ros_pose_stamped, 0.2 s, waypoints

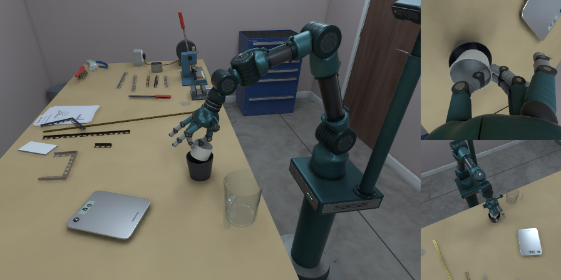R 646 98 150, 44 7 -90, 89 14 44, 0, tips 0 -11 143, 35 81 144, 12 5 146, -12 4 146, -35 81 144. Camera 703 933 681, -12 -84 -53, -99 14 -1
pose: {position: {x: 0.6465, y: 0.0983, z: 0.1498}, orientation: {x: 0.633, y: 0.740, z: 0.173, w: 0.149}}
gripper: {position: 0.0000}
thumb: {thumb_x: 0.0000, thumb_y: -0.0108, thumb_z: 0.1434}
index: {index_x: 0.0345, index_y: 0.0814, index_z: 0.1439}
middle: {middle_x: 0.0115, middle_y: 0.0055, middle_z: 0.1456}
ring: {ring_x: -0.0115, ring_y: 0.0044, ring_z: 0.1460}
little: {little_x: -0.0345, little_y: 0.0814, little_z: 0.1439}

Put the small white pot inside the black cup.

pose: {position: {x: 0.6487, y: 0.0990, z: 0.1229}, orientation: {x: 0.630, y: 0.738, z: 0.183, w: 0.158}}
thumb: {thumb_x: 0.0000, thumb_y: -0.0027, thumb_z: 0.1399}
index: {index_x: 0.0345, index_y: 0.0811, index_z: 0.1441}
middle: {middle_x: 0.0115, middle_y: 0.0003, middle_z: 0.1435}
ring: {ring_x: -0.0115, ring_y: -0.0025, ring_z: 0.1430}
little: {little_x: -0.0345, little_y: 0.0811, little_z: 0.1441}
